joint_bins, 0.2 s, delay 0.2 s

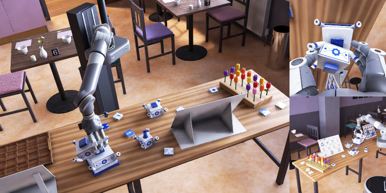R joints 40 68 -30 51 7 79 -64, 507 -587 176, 0 0 -100, 92 -39 0, 107, tips 0 -68 176, 30 48 179, 0 62 178, -30 68 177. Torso joints 816. Base. Camera 1495 -1248 1296, -53 60 -60, 79 60 -10

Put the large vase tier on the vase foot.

114 121 124 145 124 112 130 154 128 128 128 128 128 128 128 128 128 128 128 128 128 128 128 128
